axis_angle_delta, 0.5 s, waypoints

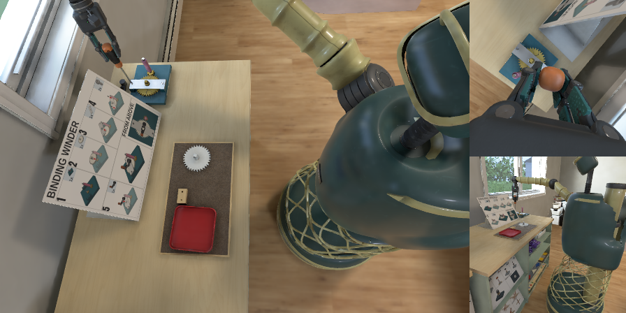R 899 -406 959, -14 30 -94, 92 39 -2, 31. Base. Camera 395 270 1668, 8 -37 -93, -100 -2 -8

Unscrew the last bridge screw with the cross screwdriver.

position: 0.0 0.4 1.3; rotation: -0.01 -0.05 1.00 11.5; gripper: 0.0
base: 0.0 0.0 0.0
